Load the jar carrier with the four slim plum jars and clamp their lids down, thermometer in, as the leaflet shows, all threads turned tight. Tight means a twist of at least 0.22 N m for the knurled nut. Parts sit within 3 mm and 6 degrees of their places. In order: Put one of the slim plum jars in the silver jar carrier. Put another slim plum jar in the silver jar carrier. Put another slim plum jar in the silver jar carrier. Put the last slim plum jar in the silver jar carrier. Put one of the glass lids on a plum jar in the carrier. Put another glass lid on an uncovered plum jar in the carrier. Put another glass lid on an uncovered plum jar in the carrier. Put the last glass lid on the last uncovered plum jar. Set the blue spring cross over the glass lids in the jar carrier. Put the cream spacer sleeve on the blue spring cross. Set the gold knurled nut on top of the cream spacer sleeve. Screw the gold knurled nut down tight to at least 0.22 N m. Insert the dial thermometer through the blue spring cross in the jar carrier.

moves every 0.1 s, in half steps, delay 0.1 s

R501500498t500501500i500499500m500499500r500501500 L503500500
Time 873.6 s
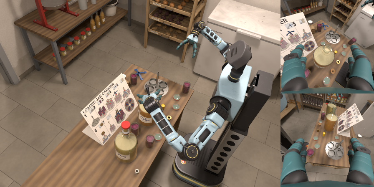C549 R594774592455553428411480541112t519434631i519566631m481566631r481434631e680785612 L524773484501560580597480514112t519566631i519434631m481434631r481566631e572775392

R494502501t500512500i500488500m500488500r500512500
R482506500500502500500
R462514502497504500500t500511499i500489499m500489499r500511499 L501498498
R441522503497506500500t500511499i500490499m500490499r500510499
R418532508496508499500t500501500i500499500m500499500r500501500
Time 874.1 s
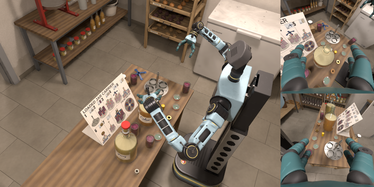C549 R588776592454552428411480542085t519450631i519551631m481551631r481449631e676786613 L524773484501560580597480514112t519566631i519434631m481434631r481566631e572775393

R399540510496512499500t500510501i500484501m500484501r500516501
R382548512496518499500t500504500i500495500m500495500r500505500
R369554512497524497500t500512500i500483500m500483500r500517500
R363558513499530494500t500501499i500499499m500499499r500501499
R362562514502536491500t500497500i500504500m500504500r500496500
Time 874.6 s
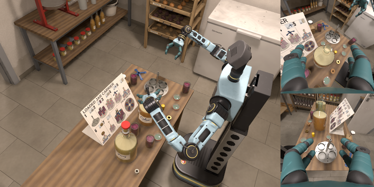C549 R562786596447551432417485553062t519460631i519538632m481538632r481462632e658789611 L523773484501560580597480514112t519566631i519434631m481434631r481566631e572775392

R366568512503544490500
R367572511503554487500
R374582503503566484500
R381588491500578482500
R394592478496582486500e462534461
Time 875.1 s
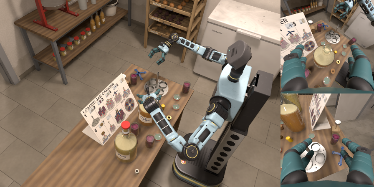C549 R533803598432559457442493581074t519455631i519545632m481545632r481455632e643792605 L523773484501560580597480514112t519566631i519434631m481434631r481566631e572774392

R410590465492578494500e465542454
R425578459492564501500
R439564461494548508500
R454548468495532509500
R469534478496518507500
